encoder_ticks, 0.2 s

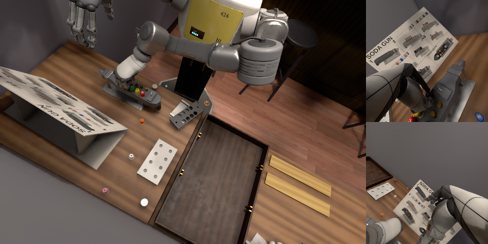R joints 90 80 -42 109 -91 98 -130, 515 -259 373, 0 0 -100, 100 0 0, 104, tips 9 -10 133, 25 112 135, 7 113 135, -11 113 131. L joints 110 18 -95 115 57 -64 103, 487 -218 112, 0 1 -100, -87 50 1, 6, tips 16 -35 134, 17 -65 136, 7 -48 67, -11 -46 60. Torso joints 654. Base. Camera 882 40 766, -46 1 -89, -34 92 19
3066,2964,1572,3290,1013,3166,568,104,9,-10,133,25,112,135,7,113,135,-11,113,131,3295,2256,965,3360,2701,1315,3225,6,16,-35,134,17,-65,136,7,-48,67,-11,-46,60,654,0,0,2048

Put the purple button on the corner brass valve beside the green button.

3067,2964,1572,3291,1014,3167,569,104,9,-10,133,25,112,135,7,113,135,-11,113,131,3296,2257,966,3361,2703,1315,3224,6,16,-35,133,17,-66,136,7,-48,68,-11,-45,61,654,0,0,2048
